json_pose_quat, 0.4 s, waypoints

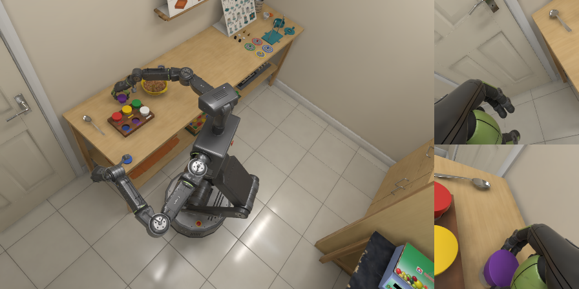R 694 -178 54, 2 1 -100, 88 47 2, 50, tips 15 11 124, 23 76 125, 5 76 124, -11 43 55, -22 42 51. L 444 391 165, 0 0 -100, -100 9 0, 26, tips 15 -26 125, 24 -67 126, 6 -67 126, -10 -40 66, -21 -39 60. Base. Camera -75 859 1551, 5 -55 -83, -92 -34 18
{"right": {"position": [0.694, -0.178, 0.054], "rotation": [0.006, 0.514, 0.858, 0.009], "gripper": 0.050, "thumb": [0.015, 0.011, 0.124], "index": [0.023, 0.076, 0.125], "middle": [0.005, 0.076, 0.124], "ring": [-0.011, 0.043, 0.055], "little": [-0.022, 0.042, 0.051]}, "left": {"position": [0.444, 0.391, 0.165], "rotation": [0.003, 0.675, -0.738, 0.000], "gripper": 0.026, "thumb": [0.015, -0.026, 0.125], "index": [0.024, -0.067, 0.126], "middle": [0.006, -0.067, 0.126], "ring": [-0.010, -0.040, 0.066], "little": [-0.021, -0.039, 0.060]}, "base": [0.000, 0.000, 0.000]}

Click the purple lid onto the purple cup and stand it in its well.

{"right": {"position": [0.694, -0.181, 0.067], "rotation": [0.000, 0.514, 0.858, 0.000], "gripper": 0.036, "thumb": [0.018, 0.047, 0.116], "index": [0.022, 0.059, 0.122], "middle": [0.006, 0.060, 0.120]}, "left": {"position": [0.448, 0.391, 0.163], "rotation": [0.003, 0.675, -0.738, -0.001], "thumb": [0.015, -0.026, 0.124], "index": [0.024, -0.068, 0.126], "middle": [0.006, -0.068, 0.126]}}
